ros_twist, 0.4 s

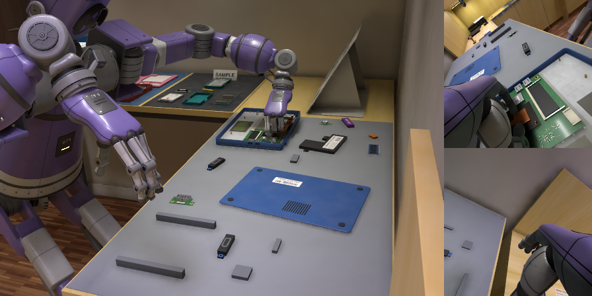R 513 -216 220, 0 0 -100, 100 0 0, 96, tips 15 -12 123, 21 106 124, 4 106 125, -13 107 122. L 372 486 15, -2 4 -100, -24 97 4, 9, tips 18 -32 106, 18 -66 108, 7 -45 63, -10 -43 56. Base. Camera 983 -604 514, -55 74 -39, 82 58 -5

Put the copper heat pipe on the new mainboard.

right_twist: {linear: {x: 0.000, y: 0.000, z: 0.000}, angular: {x: 0.00, y: 0.00, z: 0.00}}
right_gripper: {position: 0.096}
right_thumb: {thumb_x: 0.000, thumb_y: 0.000, thumb_z: 0.000}
right_index: {index_x: 0.000, index_y: 0.000, index_z: 0.000}
right_middle: {middle_x: 0.000, middle_y: 0.000, middle_z: 0.000}
right_ring: {ring_x: 0.000, ring_y: 0.000, ring_z: 0.000}
left_twist: {linear: {x: 0.000, y: -0.001, z: -0.015}, angular: {x: 0.00, y: 0.00, z: 0.00}}
left_gripper: {position: 0.000}
left_thumb: {thumb_x: 0.000, thumb_y: 0.000, thumb_z: 0.000}
left_index: {index_x: 0.000, index_y: 0.000, index_z: 0.000}
left_middle: {middle_x: 0.000, middle_y: 0.000, middle_z: 0.000}
left_ring: {ring_x: 0.000, ring_y: 0.000, ring_z: 0.000}
cmd_vel: {linear: {x: 0.000, y: 0.000}, angular: {z: 0.000}}
